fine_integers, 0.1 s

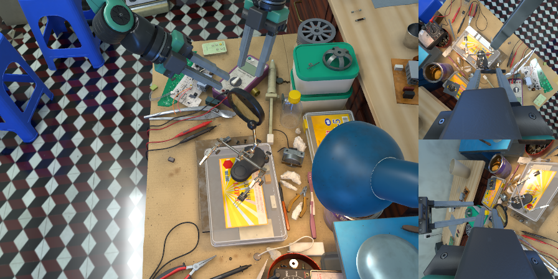R 173 37 352, 10 76 -65, 26 -65 -72, 16. L 142 107 350, 25 -25 -93, -71 -71 0, 36. Base. Camera 708 4 962, -54 -1 -84, 9 99 -6
17335,3686,35227,-22735,-2511,-2517,1562,14183,10663,35018,27349,-11366,5031,3641,0,0,0

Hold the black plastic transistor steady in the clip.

17413,3634,35310,-22738,-2527,-2505,1562,14299,10591,35024,27345,-11363,5022,3641,4761,-848,0
